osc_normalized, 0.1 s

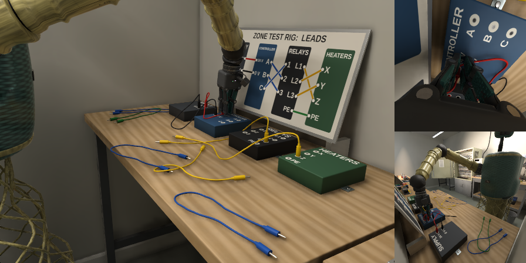R 853 -45 924, 0 18 -98, -100 -4 -1, 11. Base. Camera 194 -1133 1230, 42 86 -30, 90 -44 0

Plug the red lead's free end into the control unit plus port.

[0.000, 0.001, 0.006, 0.000, 0.000, 0.000, 0.54, 0.000, 0.000, 0.000]
